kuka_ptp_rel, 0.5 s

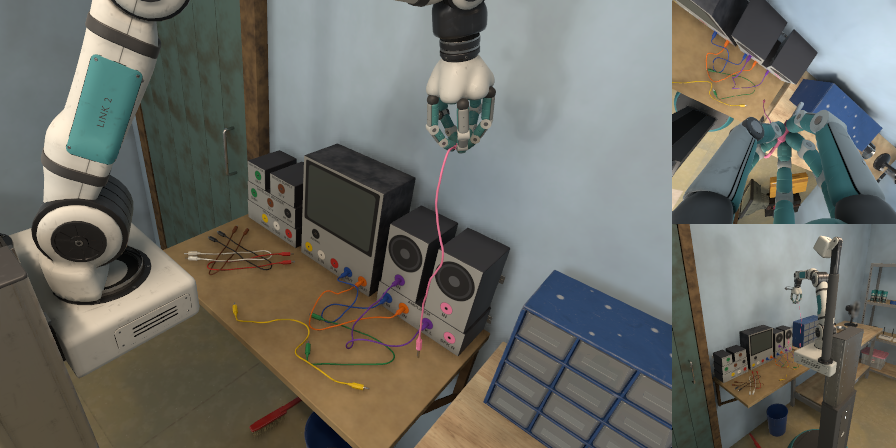R joints 30 16 79 0 70 78, 586 -304 569, 22 -12 -97, -31 -95 5, 8, tips 0 -11 146, 18 -6 145, 6 8 146, -8 12 145, -14 -6 145. Torso joints 894. Base. Camera -96 -623 853, 63 55 -55, 69 -72 7

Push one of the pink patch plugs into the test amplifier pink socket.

PTP_REL {A1 0.31, A2 9.02, A3 -8.02, A4 -0.44, A5 0.41, A6 0.18}
GRIP(0.0)
